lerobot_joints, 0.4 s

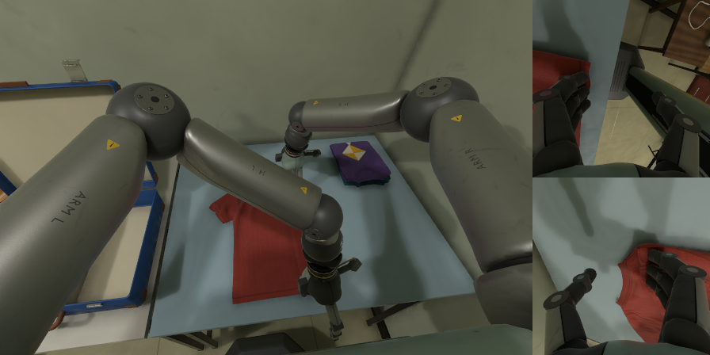R joints 94 18 -125 68 -49 3 -40, 699 -161 800, 27 2 -96, -96 -9 -27, 74, tips 0 -47 145, 23 45 147, 0 45 147, -23 45 147. L joints 98 -16 -118 103 -45 15 -140, 235 -158 814, -32 -9 -94, -93 -17 33, 94, tips 0 56 145, 23 -55 147, 0 -55 147, -23 -55 147. Torso joints 707. Base. Head -7 49. Camera 134 -11 1431, 65 -8 -75, -12 -99 0
{"right_j1.pos": 94.4, "right_j2.pos": 17.6, "right_j3.pos": -125.1, "right_j4.pos": 68.5, "right_j5.pos": -49.4, "right_j6.pos": 3.2, "right_j7.pos": -40.0, "right_grip.pos": 59, "right_thumb_x.pos": 0.0, "right_thumb_y.pos": -47.0, "right_thumb_z.pos": 144.9, "right_index_x.pos": 23.0, "right_index_y.pos": 45.2, "right_index_z.pos": 146.6, "right_middle_x.pos": 0.0, "right_middle_y.pos": 44.8, "right_middle_z.pos": 147.3, "right_ring_x.pos": -23.0, "right_ring_y.pos": 45.5, "right_ring_z.pos": 147.0, "left_j1.pos": 98.1, "left_j2.pos": -16.5, "left_j3.pos": -117.6, "left_j4.pos": 102.8, "left_j5.pos": -45.5, "left_j6.pos": 15.1, "left_j7.pos": -139.9, "left_grip.pos": 74, "left_thumb_x.pos": 0.0, "left_thumb_y.pos": 56.4, "left_thumb_z.pos": 145.3, "left_index_x.pos": 23.0, "left_index_y.pos": -54.6, "left_index_z.pos": 146.5, "left_middle_x.pos": 0.0, "left_middle_y.pos": -55.1, "left_middle_z.pos": 146.6, "left_ring_x.pos": -23.0, "left_ring_y.pos": -55.4, "left_ring_z.pos": 146.8, "t1.pos": 707.1, "forward.pos": 0.0, "left.pos": 0.0, "turn_left.pos": 0.0, "pan.pos": -6.9, "tilt.pos": 48.7}

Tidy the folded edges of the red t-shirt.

{"right_j1.pos": 97.2, "right_j2.pos": 19.6, "right_j3.pos": -124.2, "right_j4.pos": 72.3, "right_j5.pos": -51.4, "right_j6.pos": 2.9, "right_j7.pos": -39.2, "right_grip.pos": 58, "right_thumb_x.pos": 0.0, "right_thumb_y.pos": -46.1, "right_thumb_z.pos": 144.9, "right_index_x.pos": 23.0, "right_index_y.pos": 44.2, "right_index_z.pos": 146.6, "right_middle_x.pos": 0.0, "right_middle_y.pos": 43.6, "right_middle_z.pos": 146.3, "right_ring_x.pos": -23.0, "right_ring_y.pos": 45.0, "right_ring_z.pos": 146.6, "left_j1.pos": 100.8, "left_j2.pos": -14.2, "left_j3.pos": -114.5, "left_j4.pos": 107.2, "left_j5.pos": -47.2, "left_j6.pos": 15.0, "left_j7.pos": -135.7, "left_grip.pos": 66, "left_thumb_x.pos": 0.0, "left_thumb_y.pos": 52.3, "left_thumb_z.pos": 145.4, "left_index_x.pos": 23.0, "left_index_y.pos": -48.1, "left_index_z.pos": 146.5, "left_middle_x.pos": 0.0, "left_middle_y.pos": -47.7, "left_middle_z.pos": 146.6, "left_ring_x.pos": -23.0, "left_ring_y.pos": -47.8, "left_ring_z.pos": 146.8, "t1.pos": 707.2, "forward.pos": 0.2, "left.pos": -0.2, "turn_left.pos": 0.0, "pan.pos": -6.8, "tilt.pos": 48.7}
